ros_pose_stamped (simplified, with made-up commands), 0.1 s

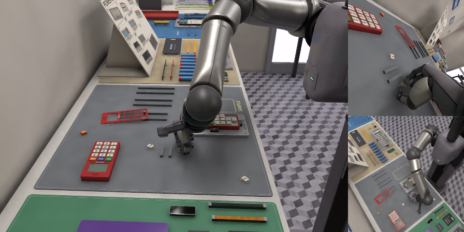R 437 117 1, 0 0 -100, 33 -94 0, 1, tips 15 28 90, 15 48 92, 5 36 61, -8 34 54. Base. Camera 417 764 473, 5 -86 -50, -100 -6 -1
pose: {position: {x: 0.4373, y: 0.1169, z: 0.0014}, orientation: {x: -0.986, y: -0.166, z: -0.002, w: 0.002}}
gripper: {position: 0.0014}
thumb: {thumb_x: 0.0149, thumb_y: 0.0284, thumb_z: 0.0905}
index: {index_x: 0.0155, index_y: 0.0485, index_z: 0.0916}
middle: {middle_x: 0.0054, middle_y: 0.0364, middle_z: 0.0607}
ring: {ring_x: -0.0083, ring_y: 0.0341, ring_z: 0.0537}
base: {forward: 0.0000, left: 0.0000, turn_left: 0.000}

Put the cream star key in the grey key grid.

pose: {position: {x: 0.4362, y: 0.1162, z: 0.0160}, orientation: {x: -0.990, y: -0.144, z: -0.001, w: 0.002}}
gripper: {position: 0.0000}
thumb: {thumb_x: 0.0152, thumb_y: 0.0312, thumb_z: 0.0889}
index: {index_x: 0.0160, index_y: 0.0452, index_z: 0.0900}
middle: {middle_x: 0.0054, middle_y: 0.0364, middle_z: 0.0585}
ring: {ring_x: -0.0083, ring_y: 0.0340, ring_z: 0.0525}
